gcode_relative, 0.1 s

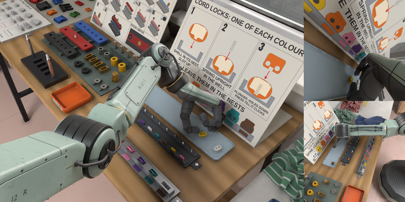R 738 -94 18, -42 -35 -84, 64 -77 0, 12, tips 22 34 128, 24 78 130, 8 52 89, -13 49 79. Base. Camera 162 -255 713, 62 36 -70, 49 -87 -1

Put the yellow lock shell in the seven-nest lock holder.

G91 G1 X0.0 Y0.0 Z0.0 A0.0 B0.0 C0.0 S11.8
